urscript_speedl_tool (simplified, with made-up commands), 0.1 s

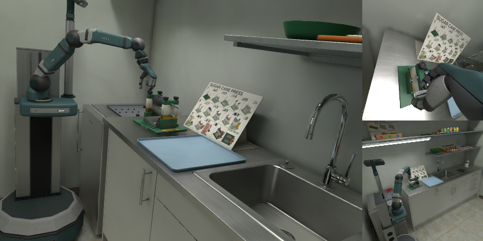R -166 265 1649, -24 97 4, 96 24 -15, 20, tips 15 20 124, 17 68 125, 7 43 75. Base. Camera 1371, 3 25 97, 99 -12 0

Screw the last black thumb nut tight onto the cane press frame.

speedl(in_tool([0.003, 0.024, -0.008, -0.02, 0.01, -0.01]), a=5)
rq_move(179)
set_thumb([0.000, 0.000, 0.000])
set_index([-0.001, 0.011, -0.001])
set_middle([0.000, 0.000, 0.000])
set_base([0.000, 0.000, 0.00])
